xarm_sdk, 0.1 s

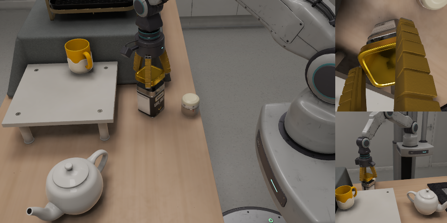R 398 -390 142, 0 0 -100, -77 64 0, 85. Camera 411 443 753, -6 -73 -68, -100 7 1
arm.set_servo_cartesian([398.5, -390.3, 142.5, 179.9, 0.0, -129.6])
arm.set_gripper_position(717)

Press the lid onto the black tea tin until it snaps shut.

arm.set_servo_cartesian([398.3, -390.1, 142.3, 179.7, 0.1, -129.6])
arm.set_gripper_position(672)
